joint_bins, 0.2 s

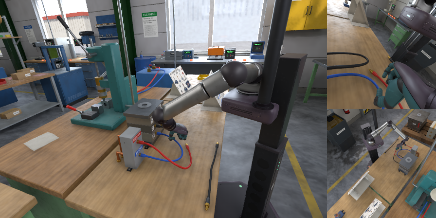R joints -98 78 -51 75 37 85 161, 266 384 108, 20 -7 -98, -38 -93 -1, 19, tips 17 23 107, 17 70 107, 7 44 74, -10 41 66, -21 39 59. Torso joints 861. Base. Camera -277 968 664, 67 -61 -42, -69 -72 -6

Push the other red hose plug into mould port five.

132 136 134 137 142 122 146 51 128 128 128 128 128 128 128 128 128 128 128 128 128 128 128 128 128 128 128
